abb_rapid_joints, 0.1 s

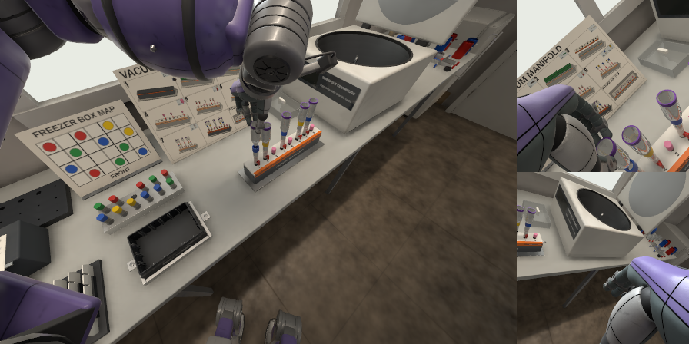R joints 48 76 33 131 89 -109 35, 358 -352 1114, 0 0 -100, 100 0 0, 96, tips 15 -12 123, 21 106 124, 4 106 125, -13 107 122. L joints 137 30 -102 117 70 -100 120, 496 90 980, 0 0 -100, -81 -58 0, 19, tips 15 -31 124, 23 -66 125, 6 -65 125, -10 -42 56. Torso joints 376. Base. Head 12 54. Camera 174 15 1245, 57 12 -81, 21 -98 0
T_ROB_R: MoveAbsJ [48.5,76.5,33.1,131.2,89.1,-108.7,35.1], vmax, fine, tool0;
T_ROB_R: g_MoveTo 96.0;
T_ROB_R: Set_thumb [14.9,-12.1,123.1];
T_ROB_R: Set_index [21.1,105.7,124.2];
T_ROB_R: Set_middle [4.0,106.3,125.3];
T_ROB_R: Set_ring [-12.5,106.7,121.6];
T_ROB_L: MoveAbsJ [137.4,29.9,-101.7,117.5,70.2,-99.8,120.4], vmax, fine, tool0;
T_ROB_L: g_MoveTo 19.0;
T_ROB_L: Set_thumb [14.9,-31.1,124.3];
T_ROB_L: Set_index [23.4,-65.6,125.1];
T_ROB_L: Set_middle [6.3,-64.6,124.9];
T_ROB_L: Set_ring [-9.8,-42.1,56.0];
Set_torso [376.3];
Set_base [0.0,0.0,0.0];
Set_head [11.9,54.3];

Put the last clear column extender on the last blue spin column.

T_ROB_R: MoveAbsJ [48.5,76.5,33.0,131.2,89.1,-108.6,35.1], vmax, fine, tool0;
T_ROB_R: Set_thumb [14.9,-12.0,123.1];
T_ROB_R: Set_index [21.1,105.6,124.3];
T_ROB_R: Set_ring [-12.6,106.7,121.6];
T_ROB_L: MoveAbsJ [136.7,30.4,-102.1,118.3,68.8,-99.3,121.4], vmax, fine, tool0;
T_ROB_L: g_MoveTo 4.6;
T_ROB_L: Set_thumb [16.0,-41.9,121.1];
T_ROB_L: Set_index [22.5,-60.1,123.5];
T_ROB_L: Set_middle [6.1,-58.7,122.5];
T_ROB_L: Set_ring [-9.8,-41.8,56.7];
Set_head [12.1,54.3];
